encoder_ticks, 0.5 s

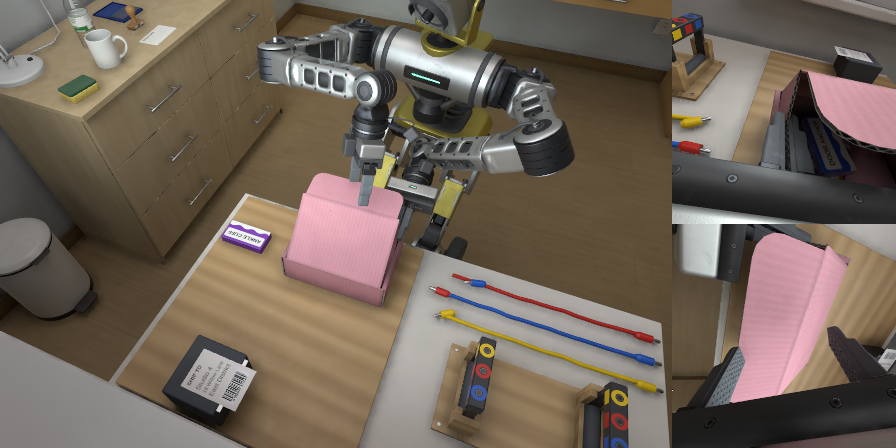R joints 103 13 -80 92 -94 96 130, 460 17 940, 31 5 -95, 73 63 27, 89. L joints 109 20 -129 133 24 -102 133, 459 118 850, 94 17 -30, 17 -99 -2, 2. Torso joints 249. Base. Camera 1007 308 1595, -53 -33 -78, -53 85 -1
3225,2193,1135,3095,981,3140,3522,89,3289,2275,581,3562,2317,887,3556,2,249,0,0,2048

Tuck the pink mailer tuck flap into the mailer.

3226,2190,1140,3075,993,3145,3501,89,3288,2277,580,3565,2310,890,3560,22,249,0,0,2048
